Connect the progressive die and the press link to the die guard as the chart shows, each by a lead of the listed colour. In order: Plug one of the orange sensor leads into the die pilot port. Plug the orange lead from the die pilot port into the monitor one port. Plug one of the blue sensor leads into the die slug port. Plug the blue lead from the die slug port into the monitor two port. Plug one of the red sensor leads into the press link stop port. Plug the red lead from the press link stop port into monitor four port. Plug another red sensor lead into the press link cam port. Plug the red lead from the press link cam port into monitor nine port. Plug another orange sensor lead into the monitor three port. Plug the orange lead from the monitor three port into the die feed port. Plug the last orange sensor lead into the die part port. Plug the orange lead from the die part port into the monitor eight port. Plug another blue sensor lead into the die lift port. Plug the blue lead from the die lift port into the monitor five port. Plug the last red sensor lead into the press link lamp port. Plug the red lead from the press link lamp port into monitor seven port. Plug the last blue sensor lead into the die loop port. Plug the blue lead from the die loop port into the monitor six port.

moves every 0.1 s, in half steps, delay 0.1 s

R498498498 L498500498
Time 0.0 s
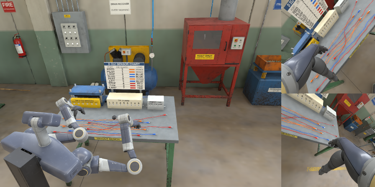C531 R474744526500600500546500589096t515488623i521606624m504606625r487607622l472604602e479739441 L360743576500600500454500411096t515512623i521394624m504394625r487393622l472396602e385726500

Lm500502500
Li498500500m500519499r500511501l500502501
L496498499i496500500m500544485r500542494l502524507
Li495500500m501554462r502563467l506554496
Lm502539457r503549448l507560468
Li498500500m502516471r502521458l504536455
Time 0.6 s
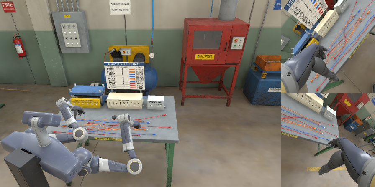C531 R474744525500600500546500589096t515488623i521606624m504606625r487607622l472604602e479739441 L360743576500600500454500411076t515512623i517395624m505448598r489452601l476440605e385726500

Ll501510466
Lm500501494l500500487
Lm500500495r500500498
Rm500498500 Lr500500498l501500498
Ri498500500m500481499r500489501l500498501 Lr500500498
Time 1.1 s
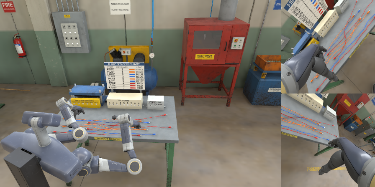C531 R474744525500600500546500589096t515488623i521606624m504606625r487607622l472604602e479739441 L360743576500600500454500411072t515512623i515394624m506457575r490461569l478462563e385726500

Ri496500500m500456485r500458494l502476507 Lr500500498
Ri495500500m502446462r502437467l506446496 Ll500499499
Rm502461457r503451448l507440468 Lr500499499
Ri498500500m502484471l505464455 Lr500499499l500499499
Rl501491466
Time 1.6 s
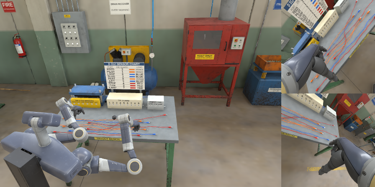C531 R474744525500600500546500589072t515488623i516604624m506545584r490540579l478540585e479739441 L360743576500600500454500411072t515512623i515394624m506456574r490460567l479461560e385726500

Rm500499494l500501485
Rm500500495r500501495
R496494499l500500497 L498494498
R496482499e500482502 L498482498e500484500
R496464501e500468502 L496466501e500468502
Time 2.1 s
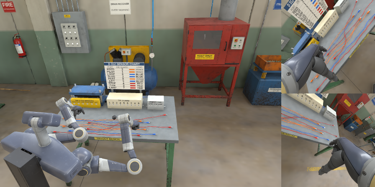C531 R474744525500600500546500589072t515488623i515606624m506544574r490540566l478539560e479737441 L360742576500600500454500411072t515512623i515394624m506456574r490460566l479461560e385724500

R496452499e501456504 L496454499e500458502
R496454499e501458504 L496456499e500460502
R498460498e500464502 L498460498e500464502
R498460500e500464502 L498460500e500464502
R498462498e500464502 L498464500e500466502
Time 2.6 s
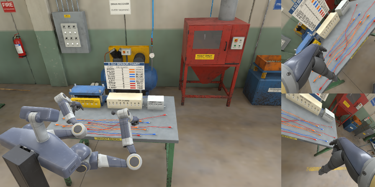C531 R474733525500600500546500589072t515488623i515606624m506544574r490540566l478539559e479728442 L360731576500600500454500411072t515512623i515394624m506456574r490460566l479461560e385715500

R496466499e500468502 L496468499e500466502
R496466499e500468500 L496468499e500468500
R496466499e500468502 L498468498e502468500
R498474498e500472498 L498476498e502472498
hold
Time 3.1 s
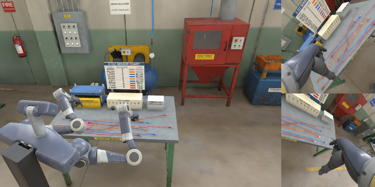C531 R474723526500600500546500589072t515488623i515606624m506544574r490540566l478539559e479717441 L360721576500600500454500411072t515512623i515394624m506456574r490460566l479461560e385704500

L496498499
hold
hold
hold
hold
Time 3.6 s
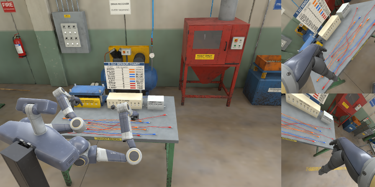C531 R474722526500600500546500589072t515488623i515606624m506544574r490540566l478539559e479717441 L360721576500600500454500411072t515512623i515394624m506456574r490460566l479461560e385703500

L494500501500498498500
L490506504496492499500
L483512509492484499500
L476516516489476498500
L469520522485468497500
L463526523483462497500e491518540
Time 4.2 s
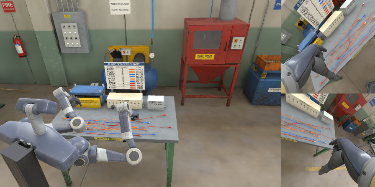C531 R474722525500600500546500589072t515488623i515606624m506544574r490540566l478539559e479717441 L357724578502600493467494406072t515512623i515394624m506456574r490460566l479461560e384704505

L456532526483454497500e488526545
L446538530481446497500
L438542531479440498500
L431546532479434498500
L420550532481428497500
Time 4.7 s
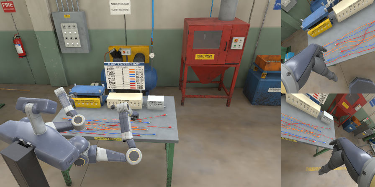C531 R474722525500600500546500589072t515488623i515606624m506544574r490540566l478539559e479716441 L344734586512597478516476404072t515512623i515394624m506456574r490460566l479461560e379711518

L412554530484424499500
L405558525484420501500
L398560520484418503500
L393562515487416506500
L390562507490414510500e450530551
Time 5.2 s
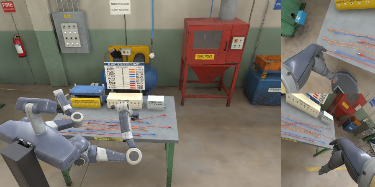C531 R474722526500600500546500589072t515488623i515606624m506544574r490540566l478539559e479716441 L319750593530593478576463447072t515512623i515394624m506456574r490460566l479461560e368719535

L386562498490414512500e449524547
L385562490492418514500e443528546
L387560481495420515500e442530541
L390558475495424519500e443528534
L397556467493428519500e442526530
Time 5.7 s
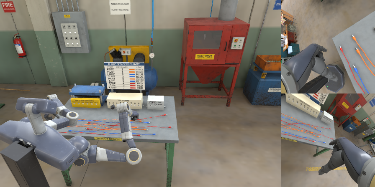C531 R474722526500600500546500589072t515488623i515606624m506544574r490540566l478539559e479717441 L291766593530595494595471514072t515512623i515394624m506456574r490460566l479461560e355725546

L404552462495434519500e444524526
L412546459496440521500e447522521
L421540457496446521500e452522517
L434536459497452519500e457520512
L444532459497460517500e463516509
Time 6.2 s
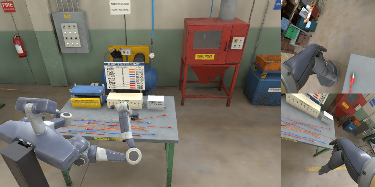C531 R474722526500600500546500589072t515488623i515606624m506544574r490540566l478539559e479716441 L262781582511599503569491572072t515512623i515394624m506456574r490460566l479461560e338732553

L453526464497466515500e467512508
L462520470498472513500e473510507
L472514477497480509500e480508503
L483508485499488506500e488508500
L492504491e496502501
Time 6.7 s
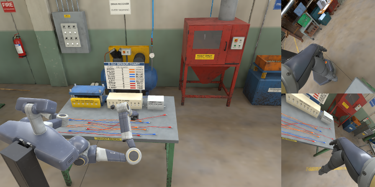C531 R474722526500600500546500589072t515488623i515606624m506544574r490540566l478539559e479716441 L251787574499600501548500588072t515512623i515394624m506456574r490460566l479461560e331735554

hold
L500498498500500500500
hold
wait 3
L499498496
hold
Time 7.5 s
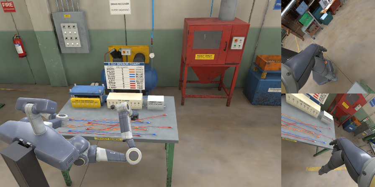C531 R474722526500600500546500589072t515488623i515606624m506544574r490540566l478539559e479716441 L251788573498600501546500589072t515512623i515394624m506456574r490460566l479461560e331735555

hold
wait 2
R500494500502500500500
R501486504506502497500e499502508
R499478508507502495500e499504516
R500470512509504494500e498506525
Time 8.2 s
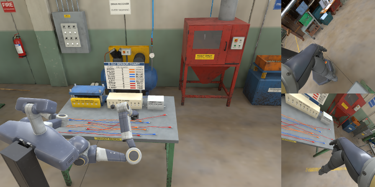C531 R474721526501600502547498588072t515488623i515606624m506544574r490540566l478539559e479717441 L251787573498600501546500589072t515512623i515394624m506456574r490460566l479461560e331735555

R503460516513506494500e497508531
R503450520519506495500e496508533
R503442520521508494500e494508538
R505436517523510494500e493508542
R507432517526512496500e489512551
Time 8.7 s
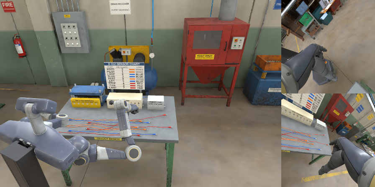C531 R475707533507598518552481583072t515488623i515606624m506544574r490540566l478539559e477719452 L251787573498600501546500589072t515512623i515394624m506456574r490460566l479461560e331735554

R506426513530514497500e485512555
R510424508533516500500e482512558
R515426503533520504500e477512563
R518430497532522511500e471512568
R523438490533524515500e467512567
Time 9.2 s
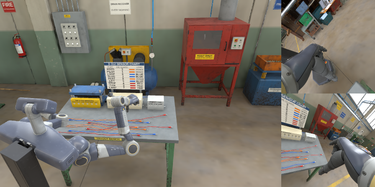C531 R478688537511590542562461568072t515488623i515606624m506544574r490540566l478539559e473721465 L251787573498600501546500589072t515512623i515394624m506456574r490460566l479461560e331735554

R530448485534526518500e463514565
R541462479531528525500e460510564
R557484476526530530500e456510563
R572508473520532531500e451512559
R585536473510534535500e450512553
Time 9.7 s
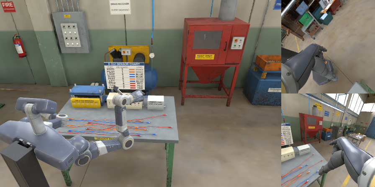C531 R489676534507576564585462537072t515488623i515606624m506544574r490540566l478539559e463724483 L251788573498600501546500589072t515512623i515394624m506456574r490460566l479461560e331735555

R587566475500534536500e450510549 L500500498
R577592476493532540500e449510545
R560616481487528541500e445508544
R540636487479522542500e441508543
R519650491471518544500e442506539
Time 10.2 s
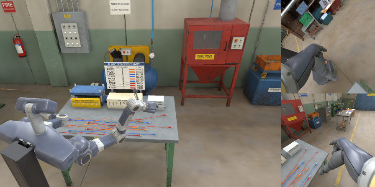C531 R510701527495578562600501507072t515488623i515606624m506544574r490540566l478539559e446727499 L251788573498600501546500589072t515512623i515394624m506456574r490460566l479461560e331735554

R500656490467516544500e447506532
R496658474467524546500e454506524
R504652442470544548500e470506513
R518640405471568544500e492508501
R527624375472586535500e507516491
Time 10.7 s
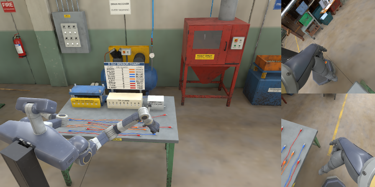C531 R511744518472585545586543472072t515488623i515606624m506544574r490540566l478539559e436729504 L250788573498600501546500589072t515512623i515394624m506456574r490460566l479461560e331735555

R526606361472592527500e518512487
R520590360473588519500e522512484
R511576364470582513500e521514482
R500566370469576509500e520510484
R491556380470570505500e518510485
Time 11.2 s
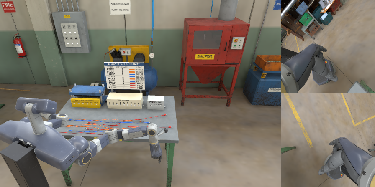C531 R516771481489591539525540412072t515488623i515606624m506544574r490540566l478539559e441732500 L251788573498600501546500589072t515512623i515394624m506456574r490460566l479461560e331735554

R487548389470562503500e516512485
R482540398470554503500e516510485
R480534410472546501500e514508487
R480528420474540501500e512508488
R478522435478532500500e510506490
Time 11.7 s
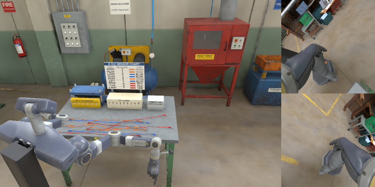C531 R513783455500598518478518404072t515488623i515606624m506544574r490540566l478539559e444734497 L251788573498600501546500589072t515512623i515394624m506456574r490460566l479461560e331735554

R480516447482526499500e509504492
R482512456484522501500e507504493
R486508466488516500500e505506493
R492504477492510499500e503502495
R496502487
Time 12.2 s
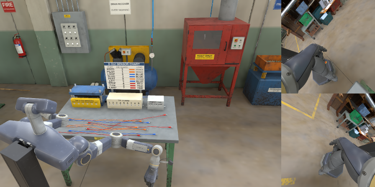C531 R508787440502600500455501411072t515488623i515606624m506544574r490540566l478539559e446735494 L251788573498600501546500589072t515512623i515394624m506456574r490460566l479461560e331735554

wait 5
R498498498
hold
hold
hold
E488509
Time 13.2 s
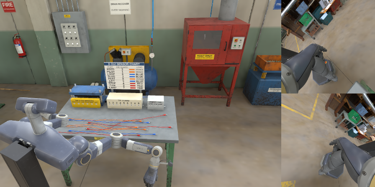C531 R508788439502600499454500411072t515488623i515606624m506544574r490540566l478539559e446736494 L251788573498600501546500589072t515512623i515394624m506456574r490460566l479461560e331735554

E464527
E440545
E432550
E448539
hold
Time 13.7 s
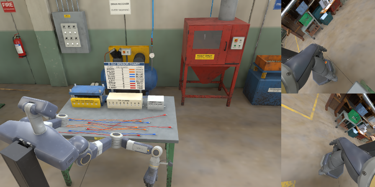C531 R508788439502600499454500411072t515488623i515606624m506544574r490540566l478539559e446736494 L251788573498600501546500589072t515512623i515394624m506456574r490460566l479461560e331735554

hold
hold
hold
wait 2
Rt500501500i500499500 L511500494t500498500i500501500
Rt500510502i500491502 L527504491t500490502i500509502
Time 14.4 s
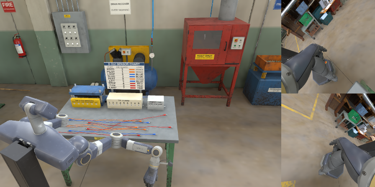C531 R508788439502600499454500411072t515488623i515606624m506544574r490540566l478539559e446736494 L251788573498600501546500589072t515512623i515394624m506456574r490460566l479461560e331735554

Rt500513501i500488501 L551508485t500487501i500512501
Rt500513499i500485496 L572510478t500487499i500515496
Rt500511494i500488492 L590510474t500489493i500512491e576512456
Rt500511487i501487483 L598512472500502500500t500488486i501513483e582508449
Rt501511485i501489487 L600514471t501490485i501511487e578508442
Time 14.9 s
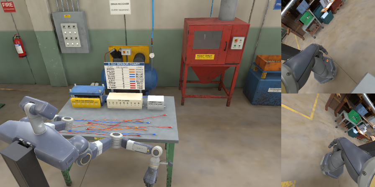C531 R508788439503600499454500411042t515507621i515584619m506544574r490540566l478539559e446736494 L270790568497600502547500588042t515493620i515416618m506456574r490460566l479461560e350738544

Rt501510488i501490492 L602516470t501489489i501510493e569508437
Rt501512494i501490498 L600516471t501488495i501510499e563504434
Rt501510498i501489500 L600514471499502498500i501511500e558500434
Rt501510499i501495500 L601514473t501490499i501505499e553496432
Rt500504500i500500499 L599514474t500498500e546494433
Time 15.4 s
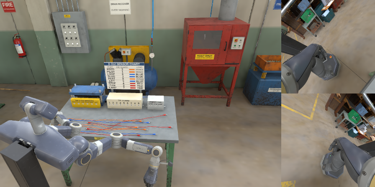C531 R508788439502600499454500411015t517524607i517566608m506543574r490540566l478539559e446736494 L298795560497600502548500588016t517476607i517434608m506457574r490460566l479461560e368739524

Rt500499499i501496498m500500499r500500499 L591514475t500498498i501507497m500500498r500500498l500500498e537492440
Rt500497500i500498500m500500501r499500500 L578512477t500501500i500502501m500500501r500500499l501500500e530492449
Rt500502500i500498501m500500501r500500501 L554508483t501498500m500500501e519490468
L531504491t500495499i500503499m500499500l501500500e515482485
Rt500502499i500497499m500500499r500501500 L513502495t501489496i502510495m500500497r500500497l500500498e508484498
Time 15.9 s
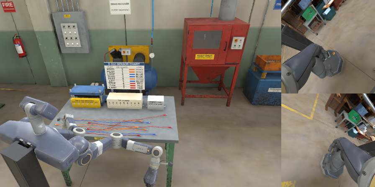C531 R508788439502600499454500411012t517527606i518565608m506543575r490540566l478539559e446736494 L319798554497600502548500588010t518472606i518436608m506457574r490460566l479461559e376737512

Rt501508497i502491496m500500497r500500497l501501498 Lt500500501i500499500m500500501r500500501l500500501e503494501
Rt500502499i500498499m500500499r500500499l501500500 Lt500503502m500500501r500500501l500500501
Rt500500501i499503501m500500501r500500501
Rt500497502 L497500499
hold
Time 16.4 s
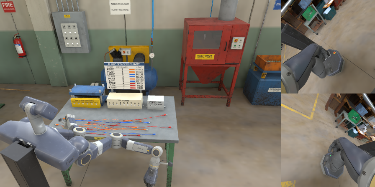C531 R508788439502600499454500411007t517531606i518562607m506543574r490540566l479539559e446736494 L321798554498600501548500588009t518470606i518436607m506456574r490460566l479461559e376736512

Ri500501501
R495498498 L496500500500502500500
hold
R497498499
L497500499
hold
B501500501
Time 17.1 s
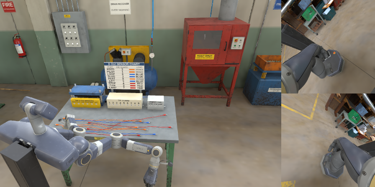C531 R508788439502600499454500411009t518530606i518564608m506543574r490540566l479539559e446736494 L321798554498600501549500587009t517470607i518436607m506456574r490460566l479461559e376736512

B506501503
B512503505
B518504508
B524505511
B530507513
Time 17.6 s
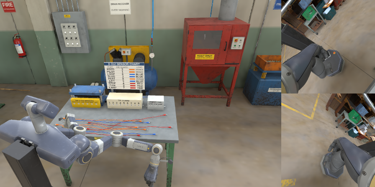C531 R509788448502600499456500410009t518530606i518564608m506543574r490540566l479539559e447736505 L320798560498600501547500588009t517470607i518436607m506456574r490460566l479461559e376736520

B535508515
B539509518
B543510520
B547511521
B551511522
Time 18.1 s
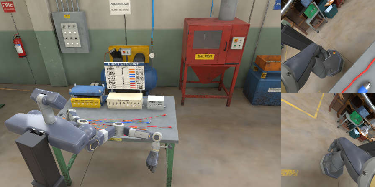C531 R514788480502600499462500408009t518530606i518564608m506543574r490540566l479539559e448736534 L318798579497600501541500591009t517470607i518436607m506456574r490460566l479461559e376736545

B553512524
B555513525
B556513525
B557513525
B556513526
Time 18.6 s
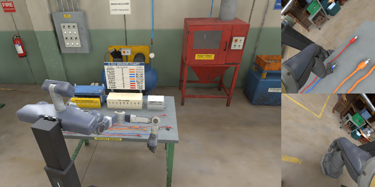C531 R517788526503600499471500404009t518530606i518564608m506543574r490540566l479539559e446736574 L312798606497600501532500595009t517470607i518436607m506456574r490460566l479461559e374736578

B555513525
B554512524
B552512523
B549511522
B545511521
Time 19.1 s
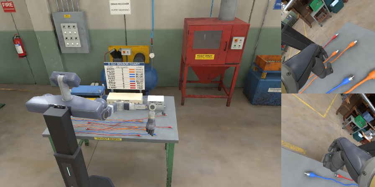C531 R516788572503600500480500402009t518530606i518564608m506543574r490540566l479539559e441736612 L304798632497600501523500597009t517470607i518436607m506456574r490460566l479461559e369736609

B541510519
B536508516
B532507514
B527506512
B521504509
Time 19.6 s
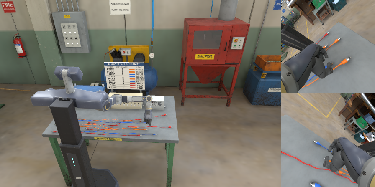C531 R512788603503600500486500401009t518530606i518564608m506543574r490540566l479539559e435736637 L297798649497600500517500599009t517470607i518436607m506456574r490460566l479461559e363736629

B514503507
B508502504
hold
hold
hold
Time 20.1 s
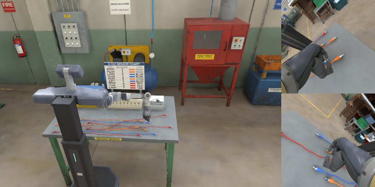C531 R511788611503600500488500401009t518530606i518564608m506543574r490540566l479539559e434736642 L295798654497600500515500599009t517470607i518436607m506456574r490460566l479461559e362736633

hold
hold
hold
hold
hold
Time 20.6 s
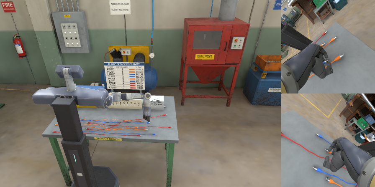C531 R511788611503600500488500401009t518530606i518564608m506543574r490540566l479539559e434736642 L295798654497600500515500599009t517470607i518436607m506456574r490460566l479461559e362736633

L488508499500498500500
L478518501500494500500
L472526501500492500500
L470528502502492498500
L478524501
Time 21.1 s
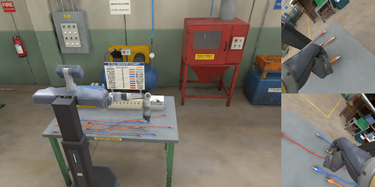C531 R511788611503600500488500401009t518530606i518564608m506543574r490540566l479539559e434736642 L291802654497600500511500599009t517470607i518436607m506456574r490460566l479461559e357739637

L488520499500498500500
L496518498
L500516498
L500514498
L498510498
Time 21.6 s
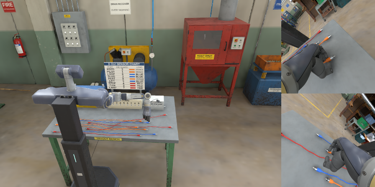C531 R511788611503600500488500401009t518530606i518564608m506543574r490540566l479539559e434736642 L289808654498600500509500600009t517470607i518436607m506456574r490460566l479461559e355741638

L498506498
hold
Lt500496500i500503501
Lt500495500i500504501
hold
L498506500i500504501
